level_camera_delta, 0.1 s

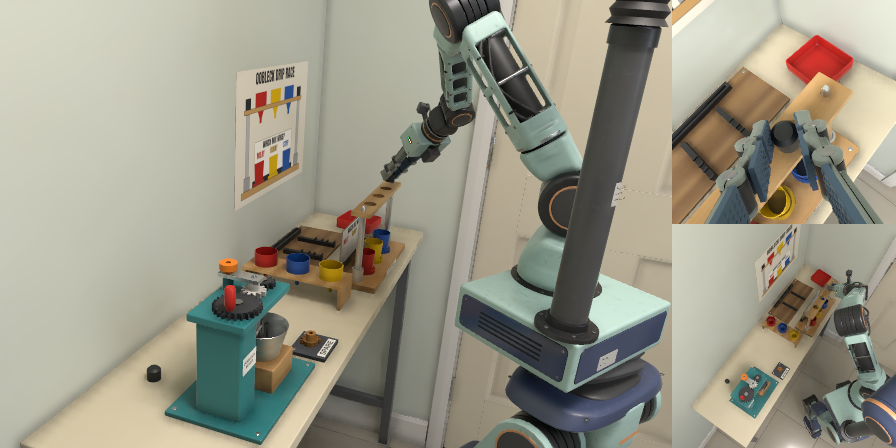R 174 387 1480, -38 71 59, 84 0 54, 22. Camera 621, 2 34 94, 100 -7 0

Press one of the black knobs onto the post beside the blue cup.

R526500525500503500478
